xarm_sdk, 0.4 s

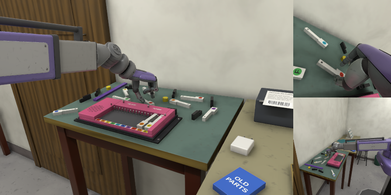R 756 -87 891, 11 -8 -99, 82 -56 13, 12, tips 14 26 122, 15 69 123, 6 37 87, -9 32 78, -18 32 70. Base. Camera 31 -453 1214, 83 42 -37, 43 -90 -7
arm.set_servo_cartesian([755.8, -86.8, 891.1, 172.3, 0.0, 55.7])
arm.set_gripper_position(110)
arm.move_thumb(14.4, 25.7, 122.3)
arm.move_index(15.1, 68.8, 123.0)
arm.move_middle(6.5, 36.6, 86.9)
arm.move_ring(-9.0, 31.6, 78.5)
arm.move_little(-18.1, 31.9, 70.2)
base.move(0.0, 0.0, 0.0)

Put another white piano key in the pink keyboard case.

arm.set_servo_cartesian([755.8, -87.3, 877.2, 172.4, -0.2, 55.5])
arm.move_thumb(14.6, 25.8, 122.3)
arm.move_index(14.2, 69.3, 123.1)
arm.move_middle(6.5, 36.7, 87.0)
arm.move_ring(-9.0, 31.4, 77.7)
arm.move_little(-17.7, 32.2, 70.9)
